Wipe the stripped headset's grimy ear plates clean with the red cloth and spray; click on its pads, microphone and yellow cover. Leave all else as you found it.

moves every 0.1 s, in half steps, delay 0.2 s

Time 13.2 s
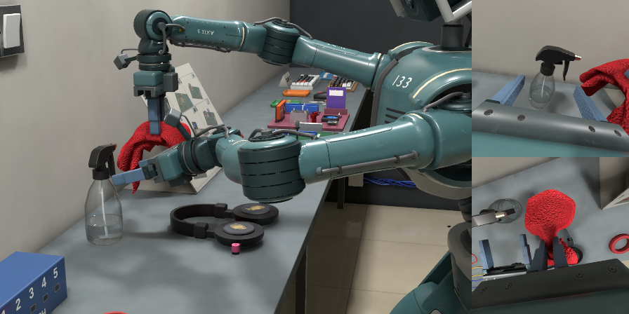C515 R457575595500600500529500596011e521533631 L444589567412532535536500593093e509561476

R500500500500504500500 L443516523500496500500e491502546
L449514519
L460514516
L477510509
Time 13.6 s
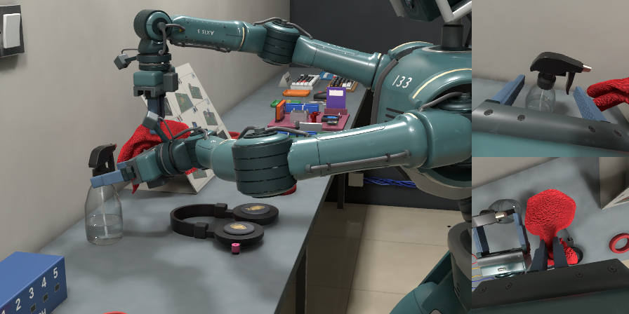C515 R457575595500600500530500595011e521533631 L432592572410532531533500594093e507562484

L492504503
hold
L502500499500500500460
L500500500500500500460
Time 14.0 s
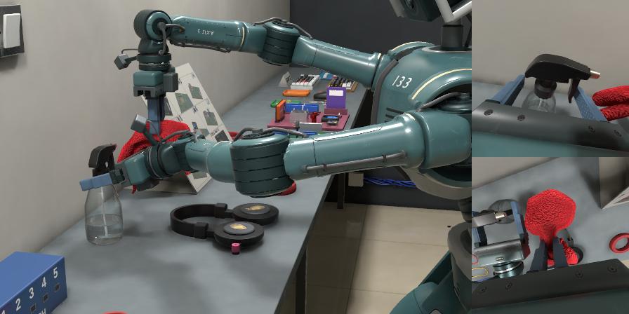C515 R457575595500600500530500595011e521533631 L428593573410532531533500594093e507563489

L500500500500500500460
L500500500500500500465
hold
hold
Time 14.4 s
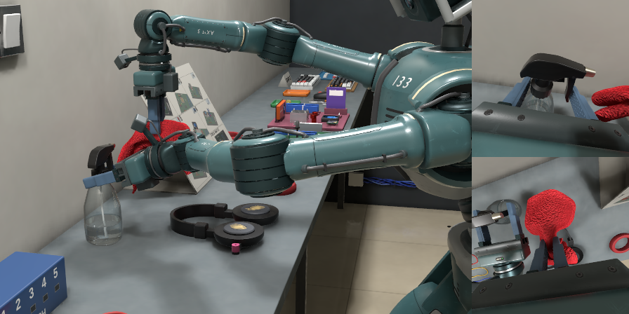C515 R457575595500600500530500595011e521533631 L428593573410531531533500594068e507563489

hold
hold
hold
L500500500502500499492
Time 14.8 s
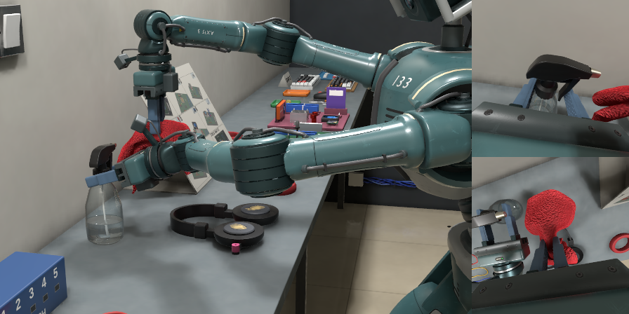C515 R457575595500600500530500595011e521533631 L428593573410531531533500594052e507563489

hold
hold
hold
hold
